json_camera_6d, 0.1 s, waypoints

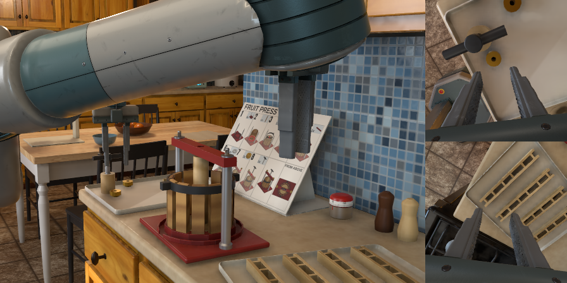R 133 11 811, -1 98 18, 58 -14 80, 44. L -286 59 1490, -1 98 18, 95 -4 30, 44. Base. Camera 443, 1 -98 -18
{"right": {"position": [0.133, 0.011, 0.811], "rotation": [-0.812, -0.113, 0.572, 0.583, -0.142, 0.800], "gripper": 0.044}, "left": {"position": [-0.286, 0.059, 1.490], "rotation": [-0.299, -0.171, 0.939, 0.954, -0.043, 0.296], "gripper": 0.044}, "base": [0.000, 0.000, 0.000]}

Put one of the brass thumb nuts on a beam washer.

{"right": {"position": [0.134, 0.011, 0.810], "rotation": [-0.812, -0.110, 0.574, 0.584, -0.139, 0.800], "gripper": 0.044}, "left": {"position": [-0.294, 0.119, 1.508], "rotation": [-0.272, -0.179, 0.946, 0.962, -0.040, 0.269], "gripper": 0.044}, "base": [0.000, 0.001, 0.001]}
